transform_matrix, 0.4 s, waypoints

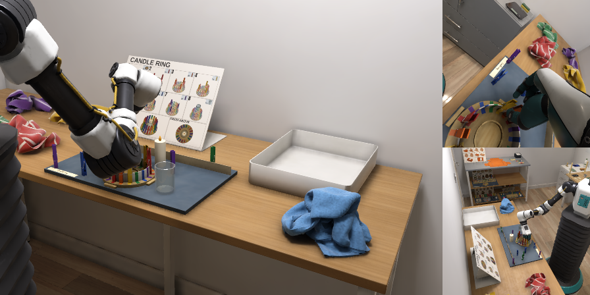R 452 -271 97, 1 4 -100, 42 91 4, 12, tips 15 28 124, 15 67 125, 6 43 71, -10 40 62, -21 39 56. Base. Camera -816 -521 586, 93 -5 -36, -4 -100 3
matrix: -0.908 0.418 0.010 0.452 0.418 0.908 0.042 -0.271 0.009 0.043 -0.999 0.097; gripper: 0.012; thumb: 0.015 0.028 0.124; index: 0.015 0.067 0.125; middle: 0.006 0.043 0.071; ring: -0.010 0.040 0.062; little: -0.021 0.039 0.056
base: 0.000 0.000 0.000

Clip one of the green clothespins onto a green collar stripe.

matrix: -0.908 0.418 0.010 0.452 0.418 0.908 0.042 -0.271 0.008 0.043 -0.999 0.134; gripper: 0.008; thumb: 0.015 0.029 0.124; index: 0.015 0.065 0.125; middle: 0.007 0.044 0.074; ring: -0.010 0.040 0.066; little: -0.021 0.039 0.060
